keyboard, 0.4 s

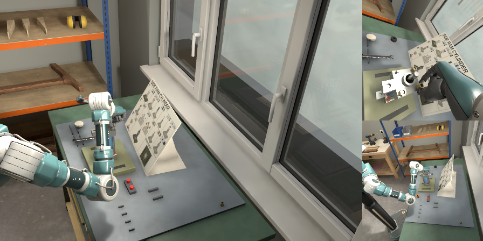R -241 914 1292, 1 100 4, 31 -4 95, 0, tips 13 37 125, 17 59 125, 7 45 70, -10 41 62, -22 41 56. Base. Camera 1920, 3 56 83, 100 -6 0

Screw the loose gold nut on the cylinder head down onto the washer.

> z7 thumb -3 -18 5 index -3 17 4
